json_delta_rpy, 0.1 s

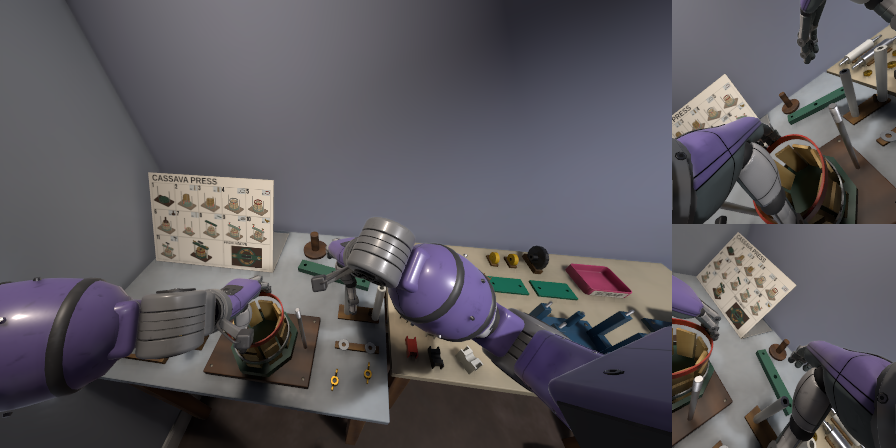R 410 -120 202, 1 0 -100, 100 0 1, 96, tips 15 -24 116, 21 118 117, 4 119 118, -13 119 114. L 414 73 143, 0 0 -100, -92 40 0, 96, tips 15 16 120, 21 -112 120, 4 -112 122, -13 -108 121. Base. Camera 138 -25 606, 73 -22 -65, -29 -96 0

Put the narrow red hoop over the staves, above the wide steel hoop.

{"left": {"position": {"x": 0.3, "y": 0.9, "z": -2.0}}}
